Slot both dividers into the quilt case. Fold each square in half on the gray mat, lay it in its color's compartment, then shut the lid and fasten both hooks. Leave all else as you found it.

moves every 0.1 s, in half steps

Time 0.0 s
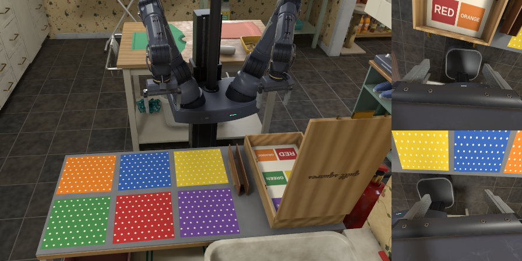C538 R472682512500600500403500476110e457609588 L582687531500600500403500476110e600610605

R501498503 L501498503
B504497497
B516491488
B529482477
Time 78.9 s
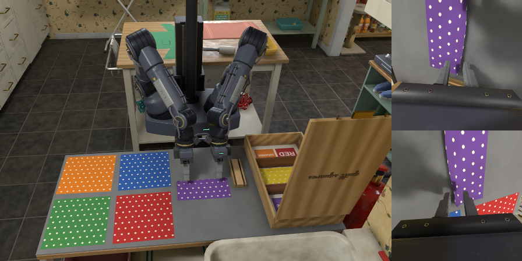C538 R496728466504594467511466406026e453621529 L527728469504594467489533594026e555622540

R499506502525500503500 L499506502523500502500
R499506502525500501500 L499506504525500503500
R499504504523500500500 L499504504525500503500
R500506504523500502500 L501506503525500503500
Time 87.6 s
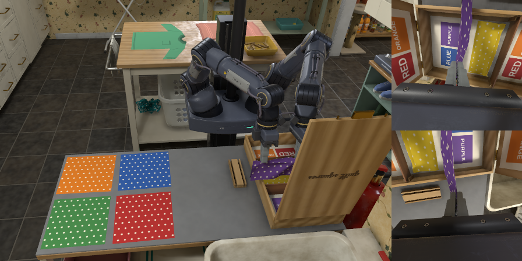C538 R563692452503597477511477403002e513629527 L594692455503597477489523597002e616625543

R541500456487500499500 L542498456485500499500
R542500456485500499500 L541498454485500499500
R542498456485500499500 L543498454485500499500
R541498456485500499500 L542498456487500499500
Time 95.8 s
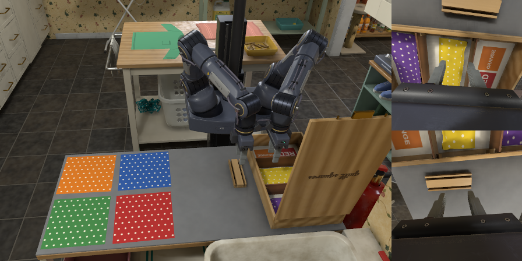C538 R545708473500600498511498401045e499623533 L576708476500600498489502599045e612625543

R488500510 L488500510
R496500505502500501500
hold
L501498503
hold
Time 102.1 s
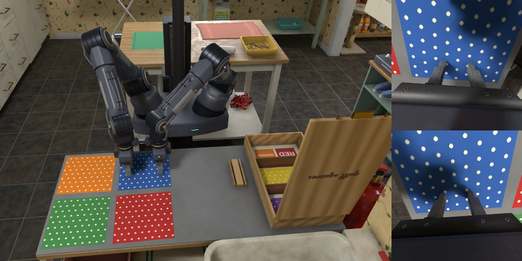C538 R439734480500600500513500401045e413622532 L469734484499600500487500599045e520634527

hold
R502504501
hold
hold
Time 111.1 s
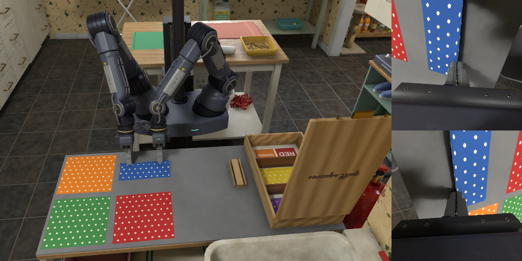C538 R438733488505593463511463408002e415613548 L468733492504593463490537592002e509621546

R501496496 L503498497
R501494492500500500524 L504496491500500500524
R502494488 L504494489
R504492489 L502492488
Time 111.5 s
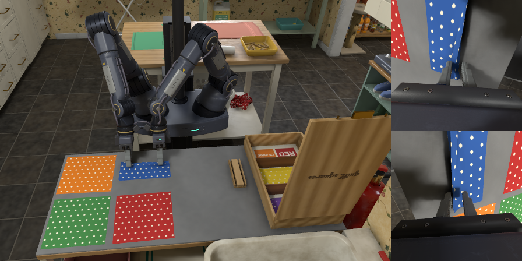C538 R438732486505593463510463408026e414613548 L469732490505593463490537592026e510622545

hold
hold
hold
R501496503502500501500 L502496505502500501500
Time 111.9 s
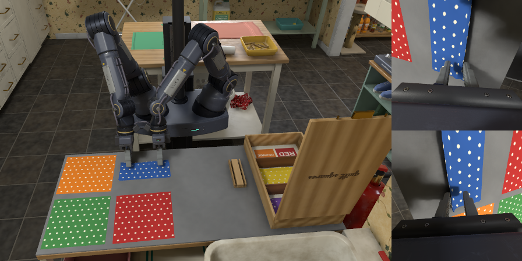C538 R438731486505593463511463408026e414613548 L469731489504593463490537592026e510622545

R500494504506500502500 L502494507504500501500
R499490508510502502500 L501490509508500501500
R499486513512500502500 L500488511512500502500
R501484513512500502500 L499486513515500501500
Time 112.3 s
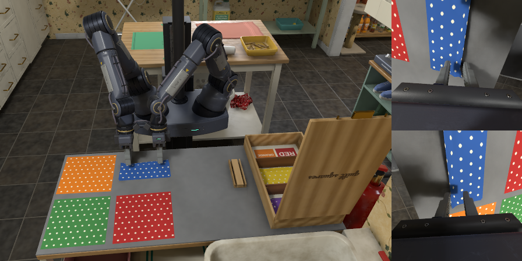C538 R437729487503595470511470405026e412613549 L469730491503595470489531595026e513621544

R501486513515500501500 L499484513515500501500
R500488511513500501500 L500488511512500502500
R501492509508500501500 L502492507507500503500
hold
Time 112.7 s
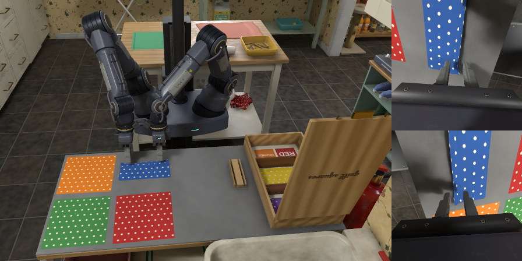C538 R437727489502597477511477403026e410613550 L469728493502597477489523597026e517622542

hold
L501498503
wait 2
R502500501503500499500 L501500503504500500500
R502502501506500500500 L502502501508500501500
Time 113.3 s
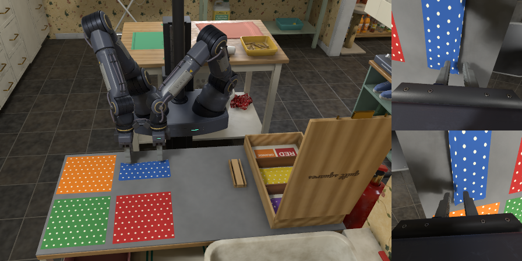C538 R437728489503598479511478403026e410613550 L468728493502598479489521597026e518622541

R503506499512500502500 L503506499513500501500
R505508498518500503500 L503508497516500502500
R505510498521500502500 L503510499520500503500
R504512500521500502500 L503512499520500503500
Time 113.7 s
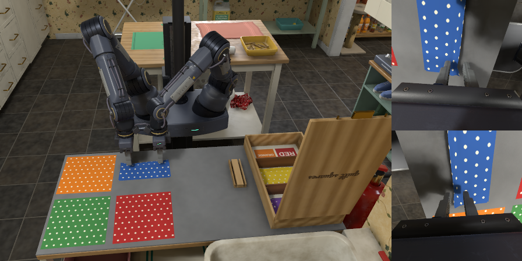C538 R438729488501599490511490401026e411616544 L469729492501599490489510599026e520626536

R502514501516500502500 L500516500516500502500
R502516501510500502500 L502516501510500502500
R501514503506500502500 L501514503506500500500
R501508503504500501500 L502508501504500500500
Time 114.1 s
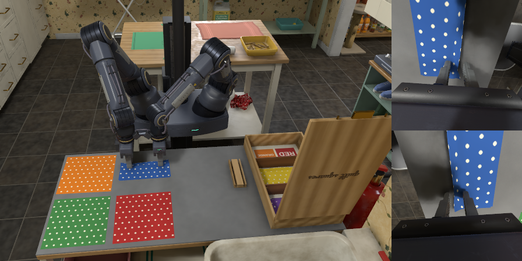C538 R438733488500600499511499401026e412619538 L469733492500600499489501599026e521630531

R502504501
L502500501
hold
hold
R501498503500500500494 L501498503499500502494
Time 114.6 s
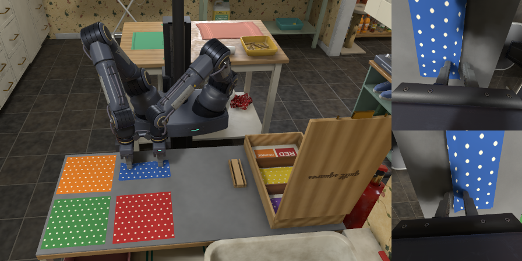C538 R438734488500600500511500401026e412619537 L469733492500600500489500599026e521630530

hold
L502498501500500500500
L502500501
hold
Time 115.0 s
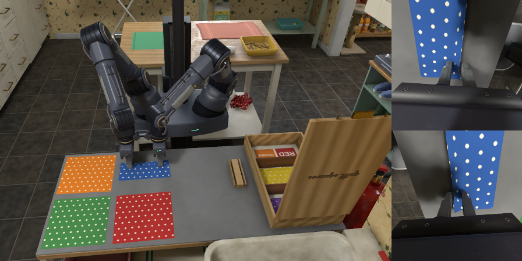C538 R438734488500600500511500401020e412619537 L469734491500600500489500599020e521630530

hold
R500498500500500500494 L502498501500500500494
R501498498
R501498496500500500486 L501498498500500500493
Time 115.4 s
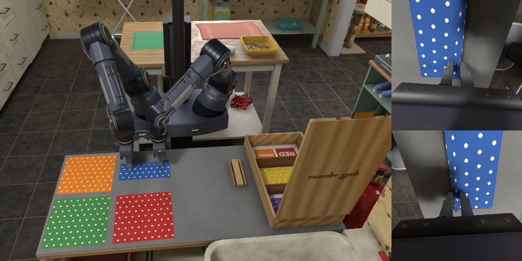C538 R438734487500600500511500401007e412619537 L469734491500600500489500599007e521630530

R503498497 L501498496500500500493
R503498497 L504498495500500500495
R501498496 L504500495
R501498496
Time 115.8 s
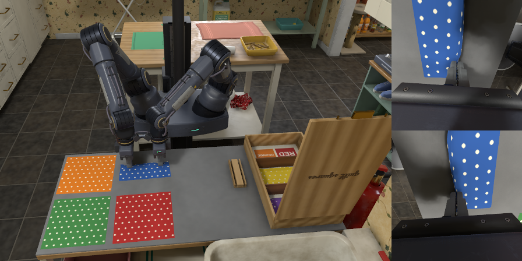C538 R438733486500600500511500401002e412620536 L469734490500600500489500599002e521631529

R501500496 L501498498
L501498498
R502498501
hold
hold
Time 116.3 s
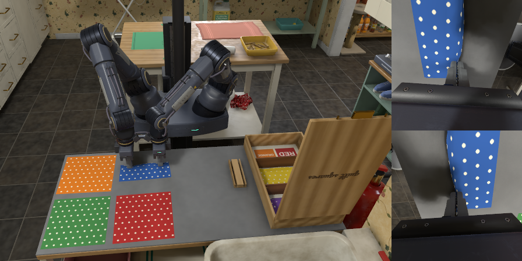C538 R438734486500600500511500401002e412620535 L469734489500600500489500599002e521631529

hold
R502488501 L503488499
R501474496 L504474495
R504456489 L504456491
R508442486 L505442487
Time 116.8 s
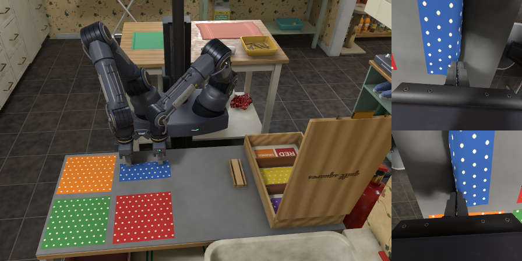C538 R438730485500600500511500401002e412619538 L469730488500600500489500599002e522630530

R513432482 L513432483498500499500
R520430480497500501500 L522430481496500500500
R529430479494500500500 L529430479494500500500
R536434479492500499500 L536434479494500500500
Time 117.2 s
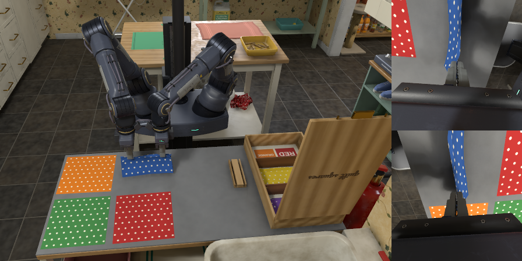C538 R442714480500600498511498401002e412616542 L473714484500600498489502599002e527625534

R541436477494500500500 L541436477494500500500
R548442475494500500500 L546442475494500498500
R556454472494500500500 L556454470494500498500
R562464468492500499500 L562464466492500499500
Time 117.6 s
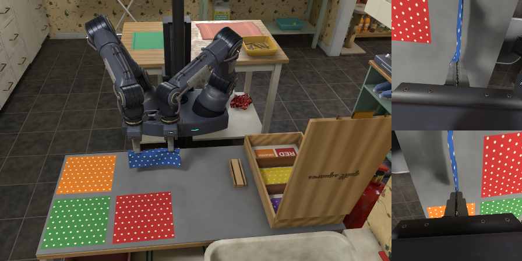C538 R450703475501600494511494401002e416615542 L481703479501600494489506599002e533622538

R565474465492500499500 L565474465492500499500
R570480463492500499500 L567480464492500499500
R569484464494500500500 L569484464494500500500
R567484464494500500500 L569484464494500500500
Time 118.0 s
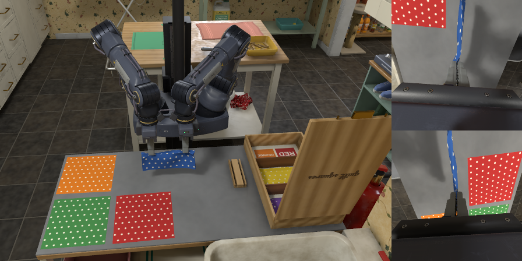C538 R466698466501599488511488401002e423617535 L497698470501599488489512599002e540621539

R567484464493500497500 L567484464492500499500
R567484464493500497500 L567484464493498497500
R567484466492500499500 L567484466494498498500
R567484464 L567482466494500500500
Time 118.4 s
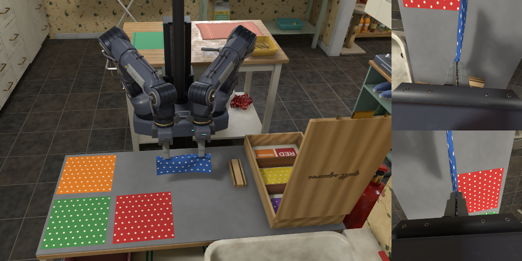C538 R480695458502599484511484402002e432621528 L511695462502599484489516598002e546621540

R564484467494500500500 L564484467494500500500
R556486470494500500500 L557486468494500500500
R543488478494500500500 L543490478
R527492485496500499500 L528492487496500499500
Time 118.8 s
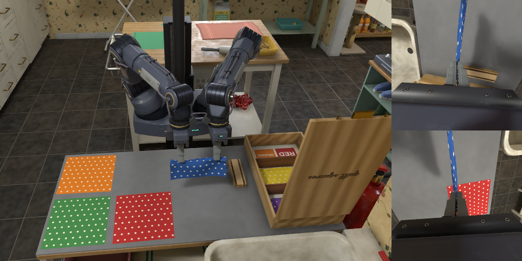C538 R492692452502598480511480403002e441625523 L523692455502598480489520597002e550622539

R511496494 L513496494
L503496499
hold
hold
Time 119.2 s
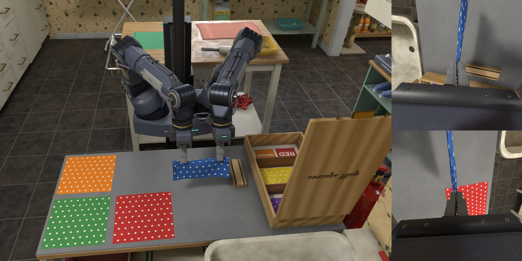C538 R494692451502598480511480403002e442626522 L525692454503598479489521597002e550622539

hold
hold
L497498503
hold
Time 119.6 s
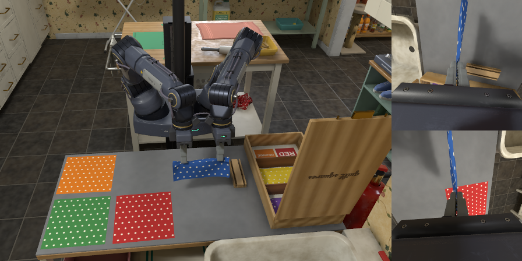C538 R494692451502598480511480403002e442626522 L525692454503598479489521597002e550622539

hold
hold
hold
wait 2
B500503500
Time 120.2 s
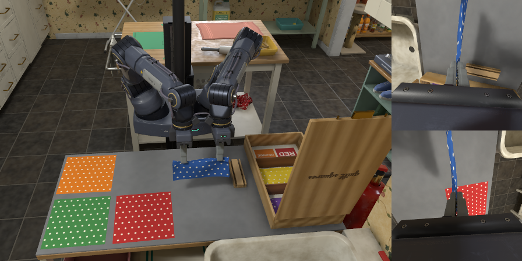C538 R494692451502598480511480403002e442626522 L525692454503598479489521597002e550622539

B500511500
B500524500
B500536500
R506498502 L506500502 B500547500
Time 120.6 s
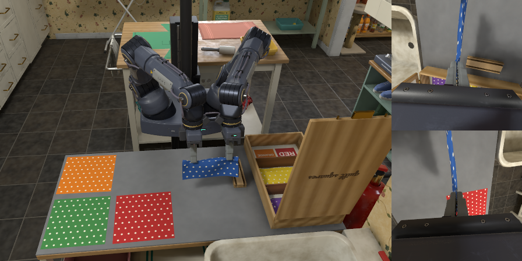C538 R505692452503598480511480403002e451626523 L536692456503598479489521597002e559622540

B500556500
B499563499
B499565499
R500498504 B500565500
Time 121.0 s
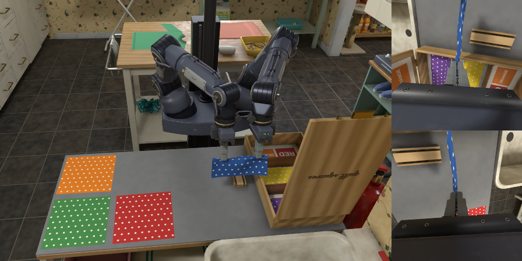C538 R531692455502598480511480403002e476626526 L562692459502598479489521597002e584622543

B500565500
B500561500
B499554500
B500544500
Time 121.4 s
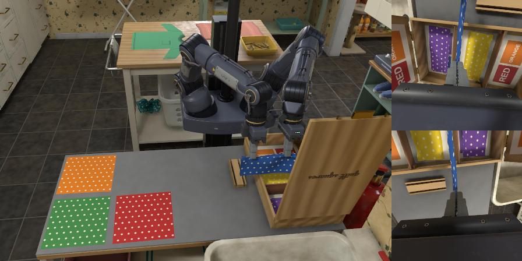C538 R553692458502598480511480403002e501626529 L584692461502598479489521597002e609622546

B500533500
B500521500
hold
hold
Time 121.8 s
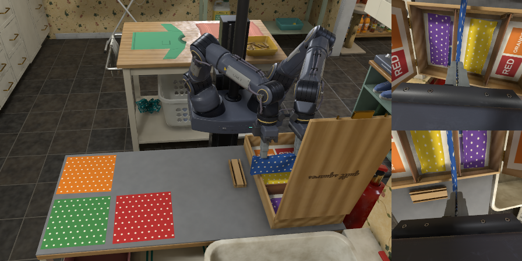C538 R563692459502598480511480403002e511626531 L593692462502598479489521597002e619622547

hold
hold
hold
hold
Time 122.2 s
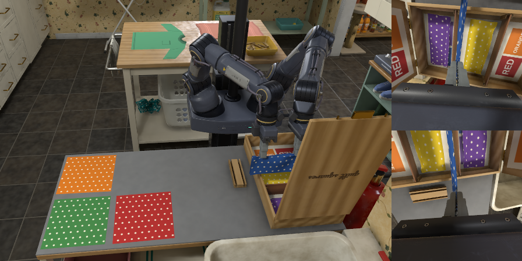C538 R562692459502598480511480403002e511626530 L593692462503598479489521597002e619622547

hold
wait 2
R505498493498500499500 L505498493498500499500
R513498483496500500500 L513498483496500500500
R522500470492500499500 L522500470492500499500
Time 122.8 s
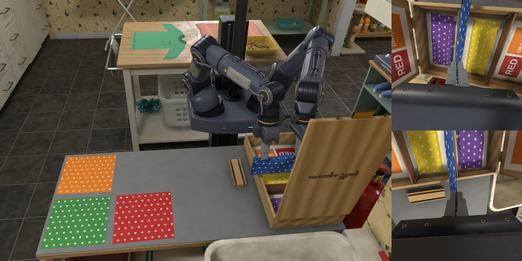C538 R564692456502598478511478403002e512627529 L595692459502597477489523597002e619623546

R528500459490500498500 L530500460490500498500
R533500453488500498500 L533498453488500498500
R534498449485500499500 L535498447487500499500
R535498447485500499500 L538498446485500499500
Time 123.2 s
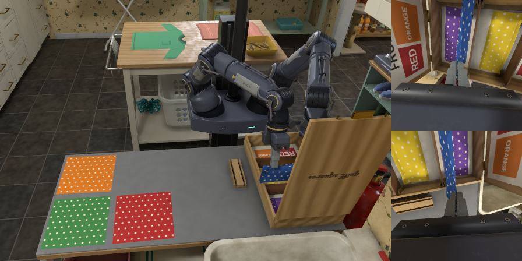C538 R571692445503595470510470405002e519632525 L602692449503595470489530595002e620626543

R538498446485498499500 L538498446485500499500
R538500446484498498500 L538498446484500498500
R535502447482500497500 L535502447484500498500
R531514452485500499500 L531516452487500499500
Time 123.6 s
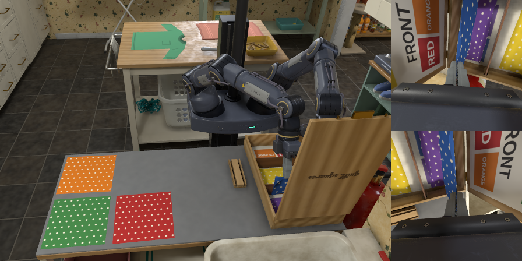C538 R579693434505591460510460409002e528641521 L610693437504591460490540591002e622631538

R524530460 L524530460492500499500
R513546471 L513544471
R503554480498500499500 L505554481
R500552483 L500554483
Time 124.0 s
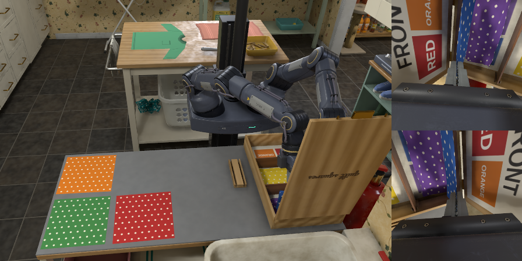C538 R582703427505591458511458410002e534651517 L613703431505591458490542590002e622637533

R501548481 L500546483
R499538485 L499534485
R498524489 L500522489
L499508497
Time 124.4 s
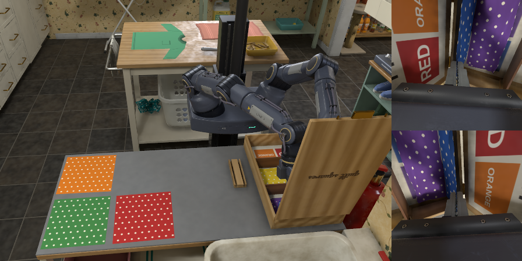C538 R582710424505591458511458410002e536658514 L613710427505591458490543590002e622642529

R499502502 L499502502
hold
R499498504
L499498502
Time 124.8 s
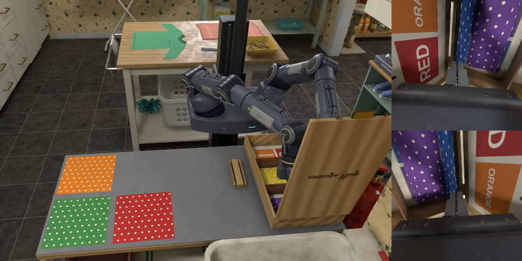C538 R582710424505591458511458410002e536658514 L613710427505590458490543590002e622642529

hold
hold
hold
R497500507 L497498507502500501500
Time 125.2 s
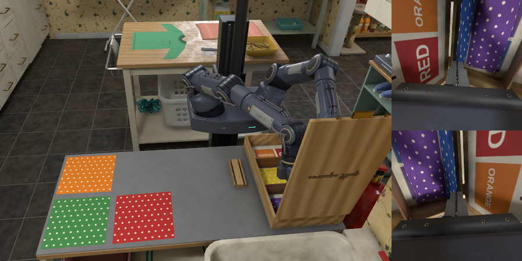C538 R582710424505591458511458410002e536658514 L613710427505591458490542590002e622642529

R497500514502500501500 L498500512
R496500522504500500500 L498502521504500500500
R496504528506500500500 L497504529506500500500
R493506534508500501500 L493506534508500501500
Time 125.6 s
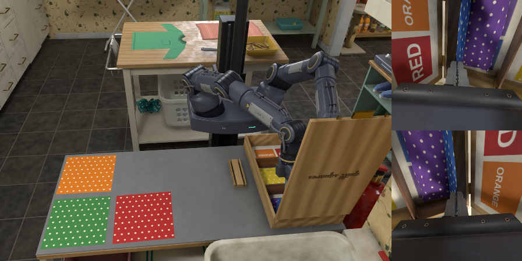C538 R582711428504592461511461409002e534654515 L613711432504592461490539591002e622640530

R495510536508500501500 L493508534508500501500
R495512535508500501500 L496512533508500501500
R494516532508500501500 L496516533510500502500
R495516530508500501500 L497518531510500502500
